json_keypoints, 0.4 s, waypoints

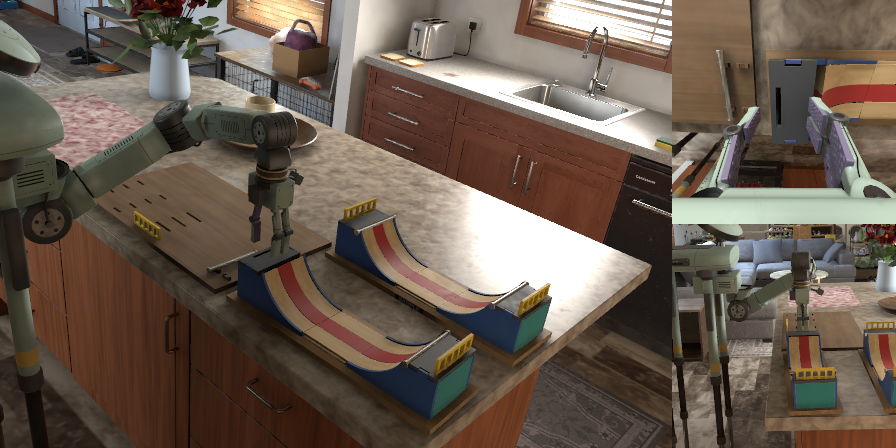R 511 -433 134, 1 0 -100, 4 -100 0, 61. Base. Camera -341 -1360 837, 67 58 -46, 69 -71 10
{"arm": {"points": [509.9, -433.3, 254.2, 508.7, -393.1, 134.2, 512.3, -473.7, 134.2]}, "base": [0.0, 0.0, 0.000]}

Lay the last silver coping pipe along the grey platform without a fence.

{"arm": {"points": [515.6, -327.0, 244.1, 515.3, -305.9, 124.2, 515.6, -347.6, 124.1]}, "base": [0.0, 0.1, 0.000]}
